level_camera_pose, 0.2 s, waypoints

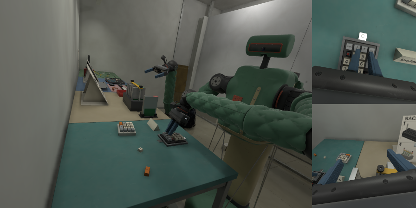R -19 95 1053, -73 35 -59, -66 -12 74, 110. L 123 344 698, -37 91 -17, -41 0 91, 20. Base. Camera 391, 4 28 96, 99 -15 0
R495524513427535441434488574110 L531586425463591483459500591020 B500500500

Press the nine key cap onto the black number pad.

L531585425463591483459500591029
